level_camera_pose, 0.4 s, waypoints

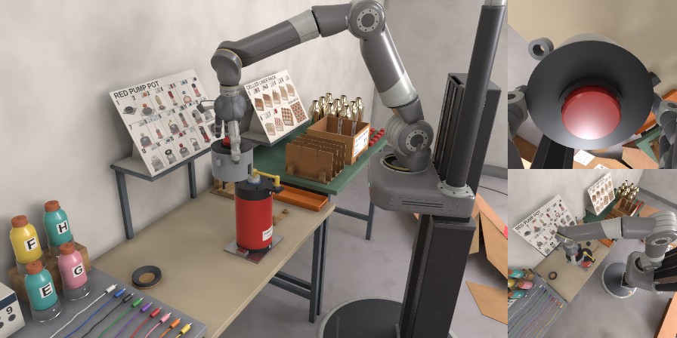R -76 505 1249, 0 100 4, -20 -4 98, 128, tips 0 -79 176, 30 108 170, 0 72 179, -30 98 175. Base. Camera 930, 0 42 91, 100 1 0
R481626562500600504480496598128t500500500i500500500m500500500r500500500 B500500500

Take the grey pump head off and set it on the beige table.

R458653544499600504479496598114t500531502m500455498
